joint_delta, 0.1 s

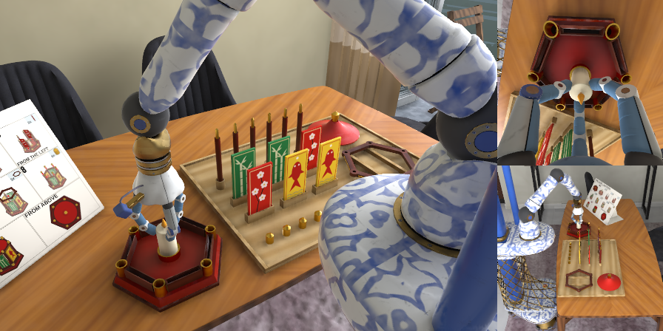R joints -37 47 11 99 -15 34 56, 402 343 837, 1 1 -100, 100 1 1, 28, tips 0 -22 145, 21 12 146, -19 9 145. Torso joints 562. Base. Camera -162 483 1366, 71 -42 -57, -52 -86 -1

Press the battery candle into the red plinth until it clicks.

R498507498497499497501486t500504499i494496498m506497498 B500500500
